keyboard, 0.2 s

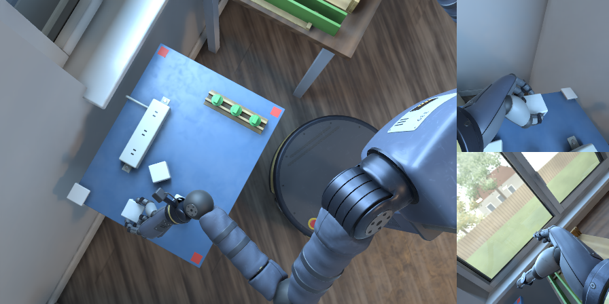R 259 882 568, -98 10 -18, -19 -13 97, 96, tips 15 -12 123, 21 106 124, 4 106 125, -13 107 122, -28 104 102. L -247 1147 -47, -65 68 34, 46 0 89, 30, tips 15 -15 124, 15 -75 125, 6 -44 67, -10 -40 60, -21 -40 54. Base. Camera 1210, 1 99 10, 100 -1 0

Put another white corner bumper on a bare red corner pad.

L> d16 r3 s13 q8 x15 middle 0 0 -1 ring 0 -1 -1 little 0 0 -1
